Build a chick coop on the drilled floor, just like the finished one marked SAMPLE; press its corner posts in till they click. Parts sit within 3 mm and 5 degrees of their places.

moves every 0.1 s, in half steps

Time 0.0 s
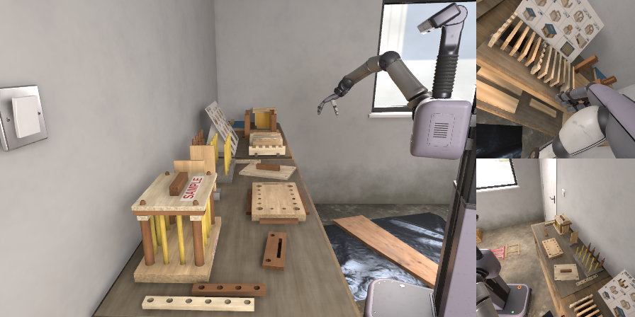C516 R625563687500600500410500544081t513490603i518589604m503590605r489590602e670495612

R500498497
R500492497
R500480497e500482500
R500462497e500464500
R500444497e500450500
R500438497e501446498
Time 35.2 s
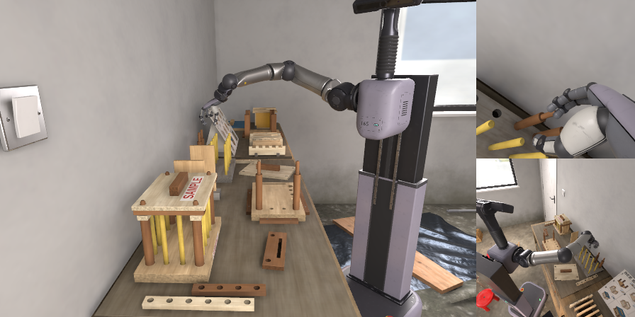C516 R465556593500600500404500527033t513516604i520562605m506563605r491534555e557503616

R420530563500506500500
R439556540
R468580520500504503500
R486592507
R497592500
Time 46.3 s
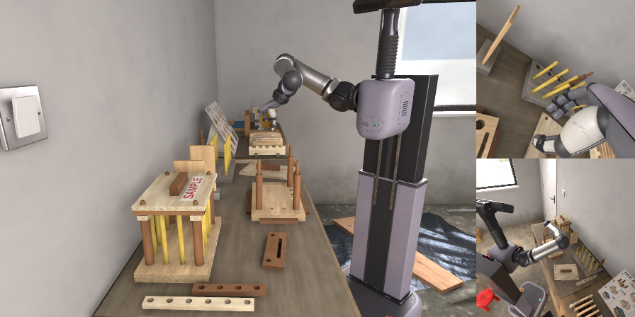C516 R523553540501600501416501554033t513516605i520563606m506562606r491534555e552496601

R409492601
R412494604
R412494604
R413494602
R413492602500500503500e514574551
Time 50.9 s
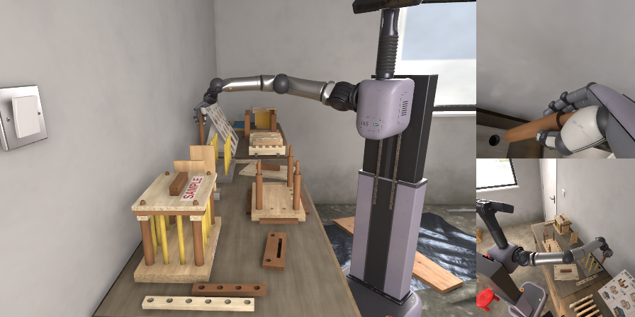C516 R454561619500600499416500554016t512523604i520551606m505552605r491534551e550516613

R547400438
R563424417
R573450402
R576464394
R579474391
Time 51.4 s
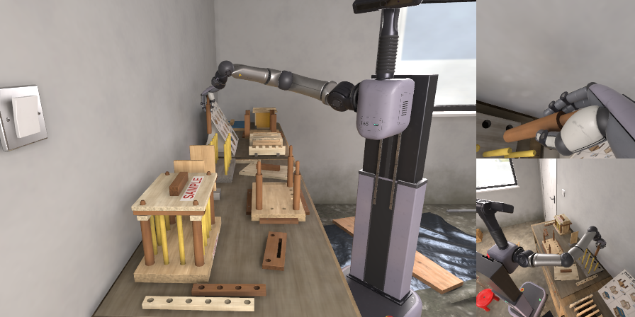C516 R466542601499600500416500554016t512523604i520551606m505552605r491535550e555513619

R580478390
R580488390t502507499r500500499
R580496390
R579510388
R579522388
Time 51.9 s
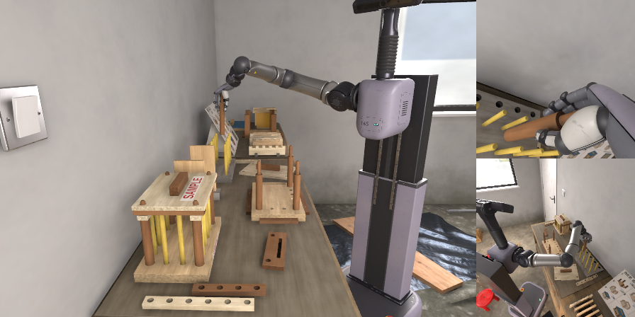C516 R483539578499600500416499554016t513523605i520551606m505552605r491535549e556511619

R578538393e486482473
R575550396501500498500e483482467
R573562402
R571568403
R569572406
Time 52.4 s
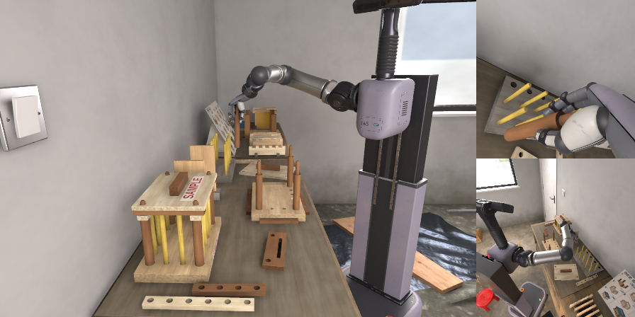C516 R497549558499600501416499554016t514523605i520551606m505552605r491535549e552506612

R569570406
R569570406
R568572408
R561578415498500499500
R554584427
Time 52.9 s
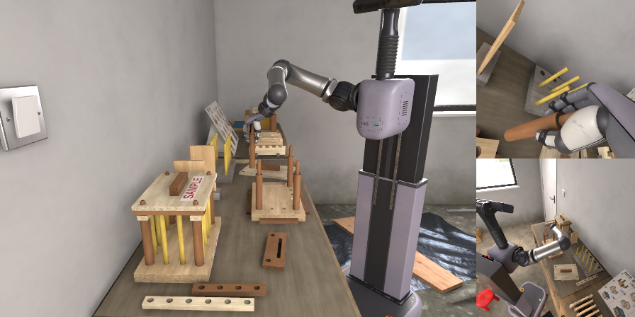C516 R513566537499600501416499554016t514523605i520551606m505552605r491535549e547501595

R537578450
R522564474
R509538492
R504518498
hold
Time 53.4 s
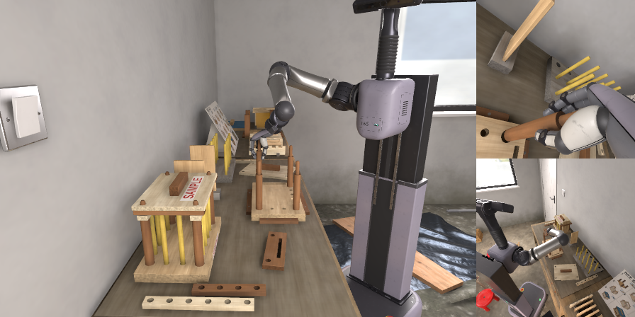C516 R518579530500600500416500554016t514523605i520551606m505552605r491535549e544504586

hold
Rt500508498
hold
hold
R502498501
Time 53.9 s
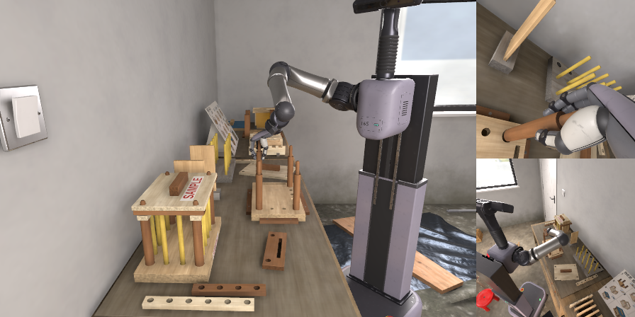C516 R518579530500600500416500554016t513523605i520551606m505552605r491535549e544504586

R502502501
R503508500
R503514500
R503516500
R503512500
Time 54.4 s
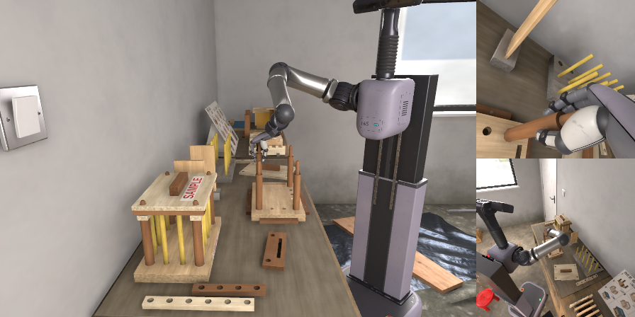C516 R518582530500600500416500554016t513523605i520551606m505552605r491535549e544504585

hold
hold
hold
R499510502501500498500t500506498i499497499m500498499
R496518502504500498500t500502500i500499500m500499500
R496522499t500499500i500501500m500501500
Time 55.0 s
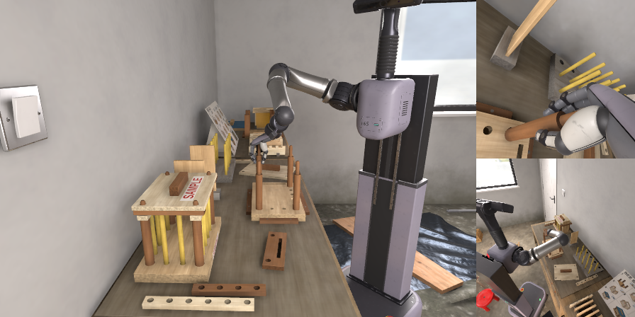C516 R517584531501600501416500554016t513523605i520552606m505552606r491535549e543505584

R498520499e494514495
R501518498
R503518500
R502520501
R502522501
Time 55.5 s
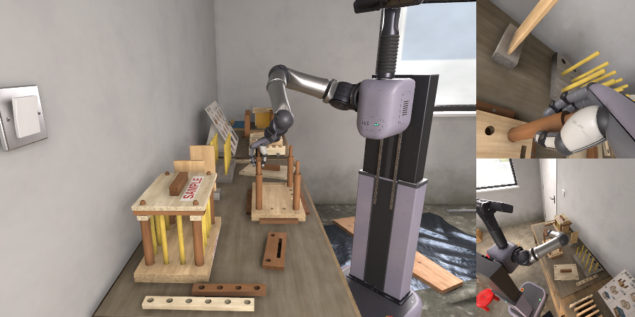C516 R517586531500600502416499554019t513521605i520552606m505553606r491535549e543507583

R500522500
hold
hold
R502502501t500502500
R502486501
R500474500t501502500
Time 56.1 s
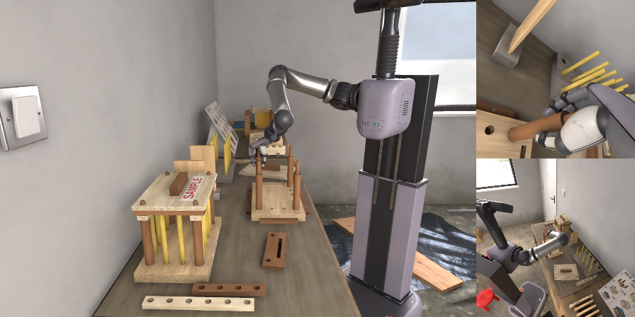C516 R517586531501600502416500554019t513521605i520552606m505553606r491535549e543507584

R501468498
R504472498500500500500t501503499
Rt500503499
hold
R500498500
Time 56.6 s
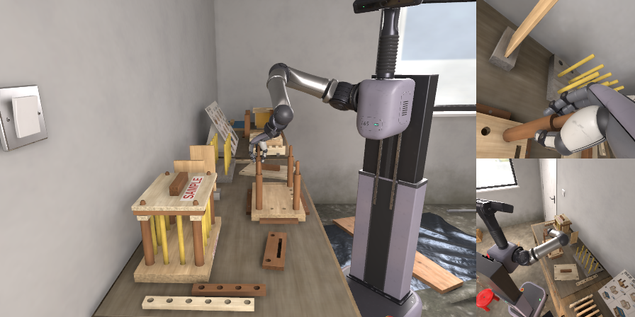C516 R517582531501600502416500554018t514522605i520553606m505553606r491535549e543505585

hold
hold
hold
R501474498t499500500i500502500m500502500
R501448498
R503422500
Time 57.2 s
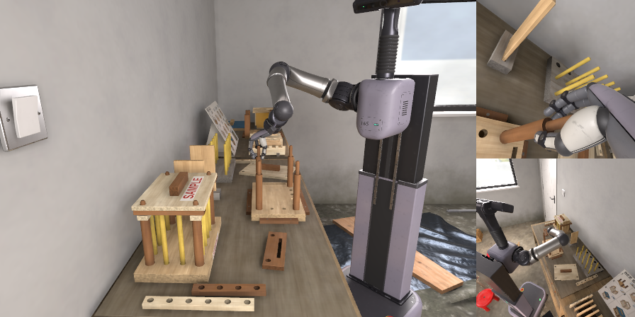C516 R517577531501600502416500554021t513521605i520554606m505555606r491535549e544504586

R503414503
R502416507t500501500i500502500m500501500r500499502
R499424517r500499504
R492446546t500501500i500501500r500499505
R482470574499500502500t500501500
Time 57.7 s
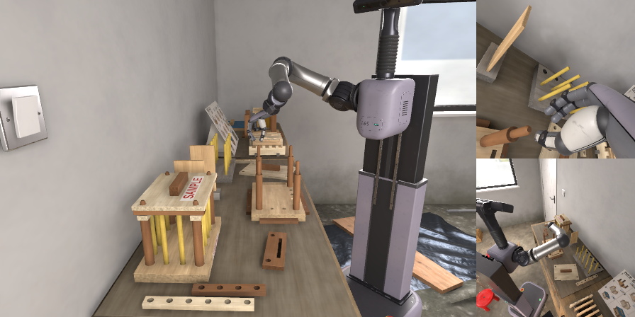C516 R516562534501600502416500554021t513522605i520556606m505556606r492534553e548499593

R464490595r500500502e517542598
R442500600r500500501e518554594
R421502590r500500501
R406502577
R398502565500502503500
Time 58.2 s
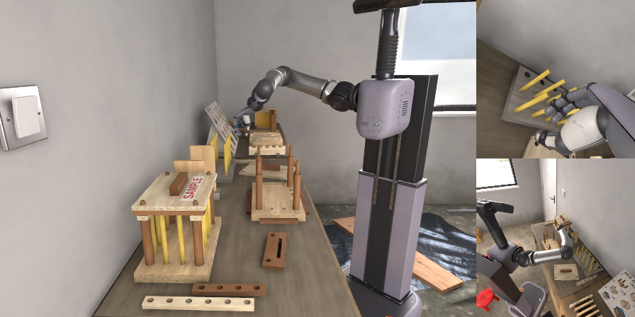C516 R500561555501600501416500554021t513523605i520556606m505556606r492534555e551508610

R397508560
R413526550
R435544537499500502500
R462554520
R484554507
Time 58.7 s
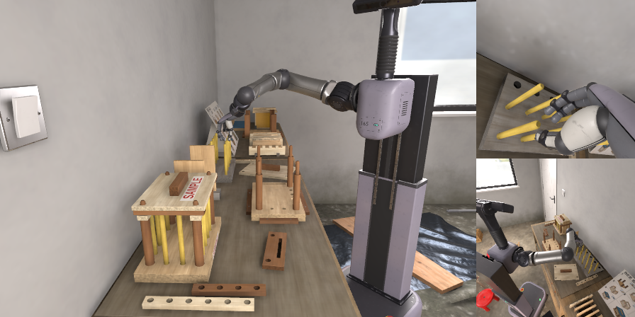C516 R485569564501600500416501555021t513523605i520556606m505556606r492534555e550511611

R496546502
R501540498
R501526498
hold
hold
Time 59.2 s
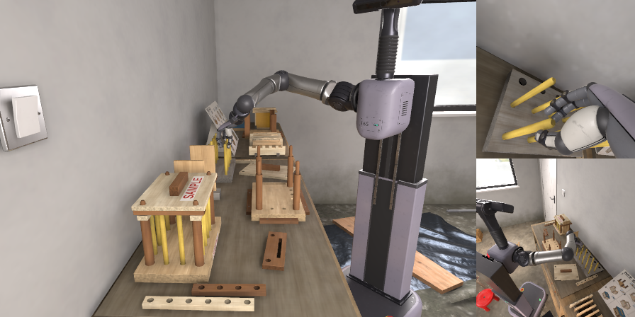C516 R484576564500600500416500555021t513523605i520556606m505556606r492534555e549513610

hold
Rt500505500i500495500m500495500
Rt500506500i500494500m500494500
Ri500493500
Rt500505500i500493500m500494500
Rt500505500i500493500m500494500
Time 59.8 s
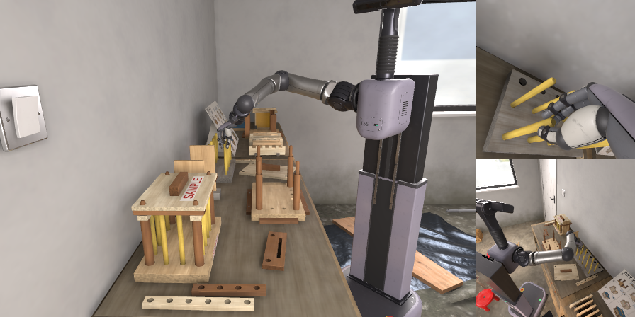C516 R484576564500600500416500555007t513529605i521548606m505549606r492534555e549513610

Rt500505500i499493500m500494500
Rt500504499i499497499m500498499
R503500500t500504498i499498498m500499498r500500499
R503496500r500500498
R503476500
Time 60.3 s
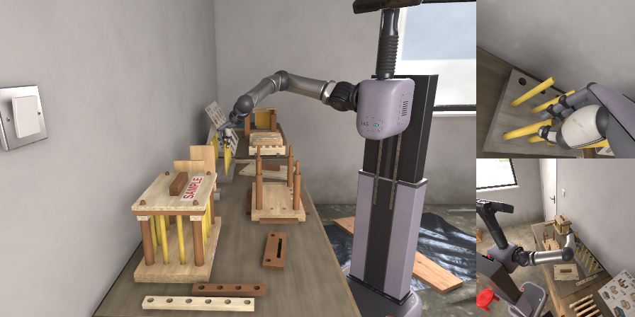C516 R484575564500600500416500555006t513529605i520546606m505548605r492534554e549513610

R504450495
R510430485
R520424470500502500500
R538442440502504501500
R552464411502508501500
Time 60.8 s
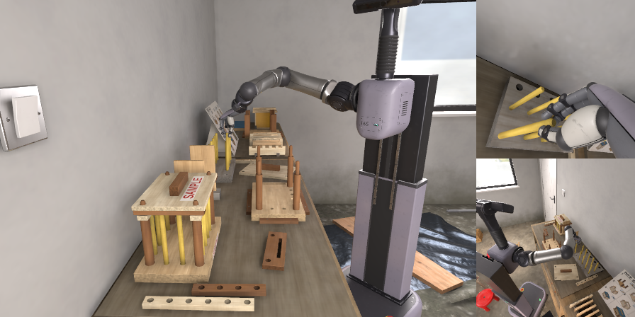C516 R488562558499600500417500556006t513529604i520547605m505548605r492534553e550508609

R565486390500510500500
R571494379500510500500e480466412
R574498379500510500500
R574498379500510500500
R574500379500510500500
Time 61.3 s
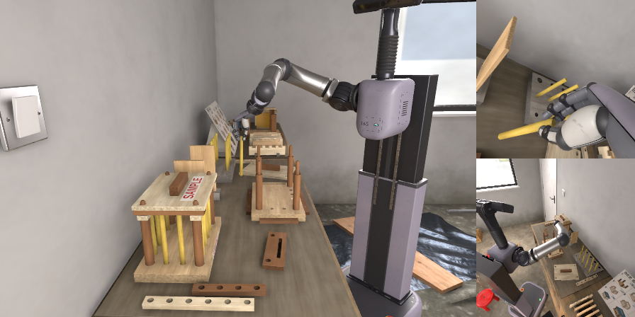C516 R503561532499600500422499562006t513529604i520547605m505548605r492534553e546500590

R574500379498512499500
R575498377498512499500
R574498379500512500500
R574498379500510500500
R574498379500510500500
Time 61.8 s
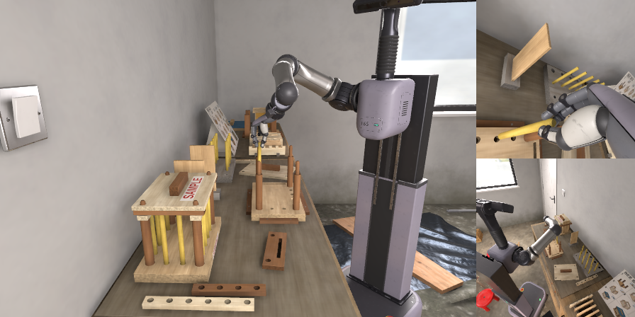C516 R519562506499600500427499569006t513529604i520547605m505548605r492534553e548497564

R575498377498510499500
R575500380500510500500
R569510391500508500500
R560522404500506500500
R542538436
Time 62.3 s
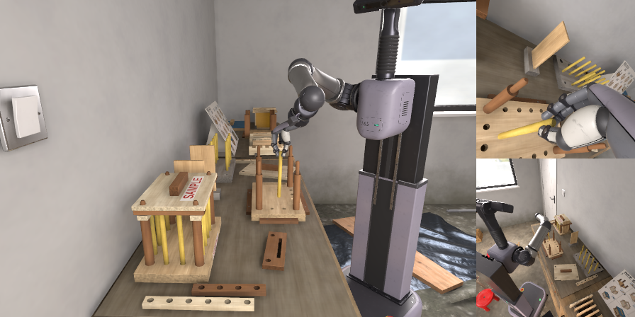C516 R533564482500600501432499573006t513529604i520547605m505548605r492534553e557502539

R524546463
R510536488497502500500
hold
R502504501
hold
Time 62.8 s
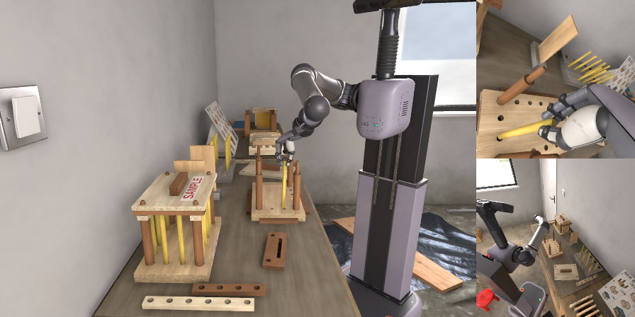C516 R535570479500600500433500574006t513529604i520547605m505548605r492534553e558506534

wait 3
R502498501
hold
hold
R500498503500500497500
R500498503502500494500
R500498503
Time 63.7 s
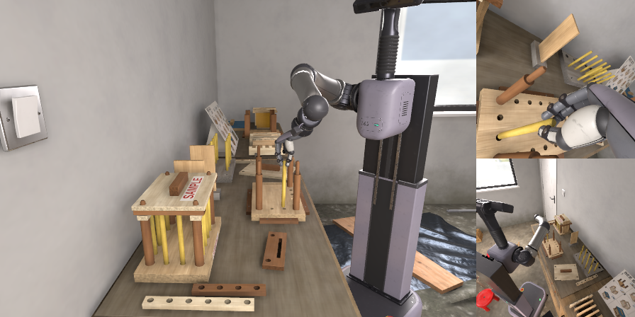C516 R535570480502600500433501574006t513529604i520547605m505548605r492534553e558507535

hold
hold
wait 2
R503498500498500499500
hold
R503502500
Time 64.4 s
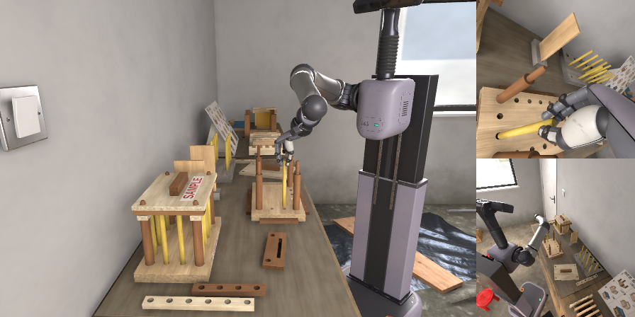C516 R535570480503600500433502574006t513529604i520547605m505548605r492534553e558507535

R503508500
R503514500
R503518500
R503518500
R503516500
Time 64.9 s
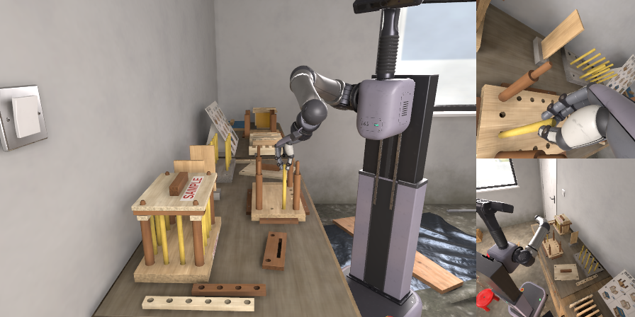C516 R535573480503600500433502574006t513529604i520547605m505548605r492534553e558508534

R503510500
hold
hold
hold
Ri499499500r500500499
Rt500501500i500499500m500499500
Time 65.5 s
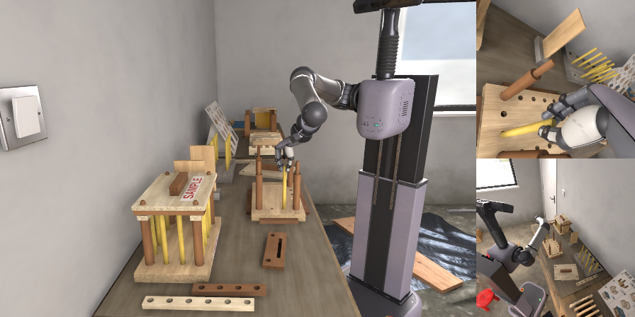C516 R535574479503600500433502574006t513529604i520547605m505548605r492534553e558509534

Rt500499500i500501500m500501500r500500501
Rt500498500i500502500m500502500r500500501
Rt500496500i500504500m500504500
Rt500496500i500504500m500504500
Rt500497500i500505500m500504500
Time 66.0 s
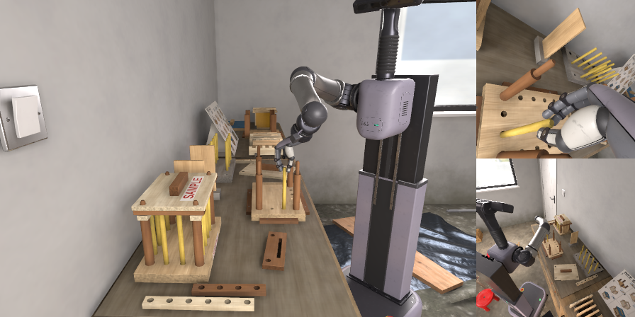C516 R535574479503600500433502574013t512526605i520550606m505551606r492534554e558509534

Rt500499500r500500501
hold
Rr500500502
Rr500500501
hold
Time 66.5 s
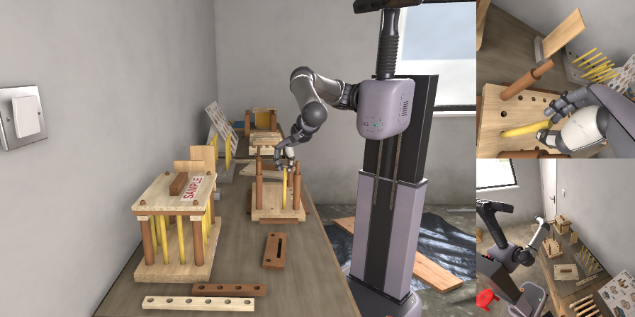C516 R535574479503600500433502574017t512524605i520554606m505554605r492534555e558509534

hold
hold
hold
hold
hold
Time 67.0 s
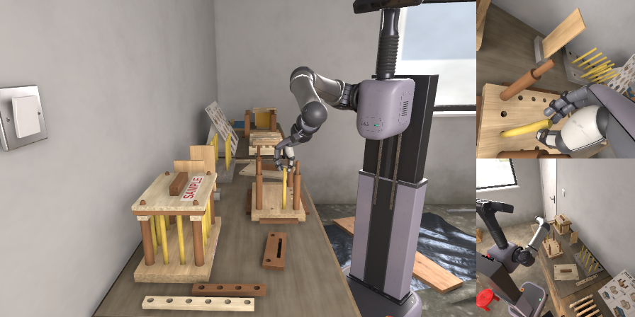C516 R535574479503600500433502574017t512524605i520554606m505554605r492534555e558509534

hold
hold
hold
hold
hold
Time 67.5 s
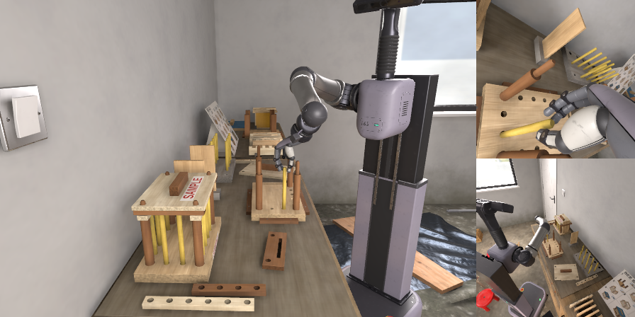C516 R535574479503600500433502574017t512524605i520554606m505554605r492534555e558509534

hold
hold
hold
R502490501t500499500i500502500m500502500
R502482501
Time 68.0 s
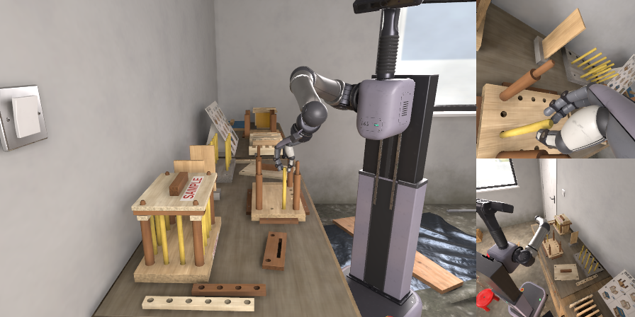C516 R535574480503600500433502574018t512524605i520555606m505555605r492534555e558509534

R502472501
R503468500t500499500
R503454500
R503444500
R502442501
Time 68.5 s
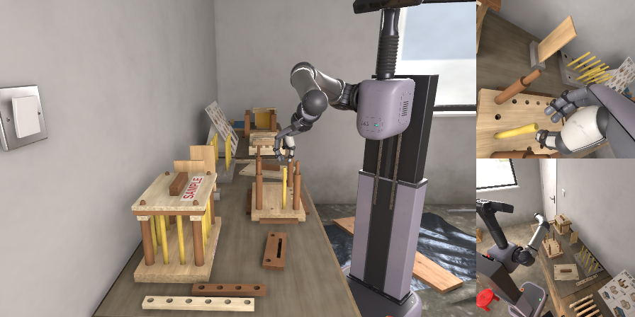C516 R535565479503600500433502574020t512523605i520556606m505556605r492534555e558505535

R502450501e513468503
R502468501
hold
hold
hold
hold
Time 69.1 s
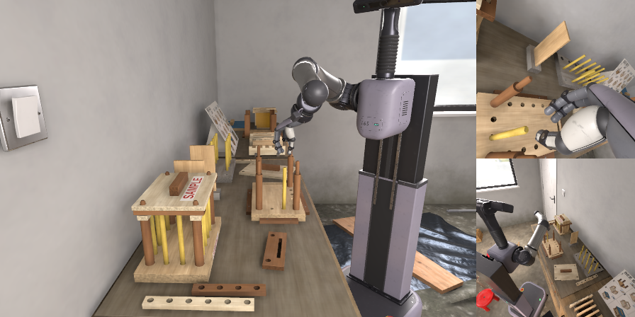C516 R535560480503600500433502574020t512523605i520556606m505556605r492534555e560501535

R503498500 B498504498
B492514492
B485525486
B483529484
B486522488
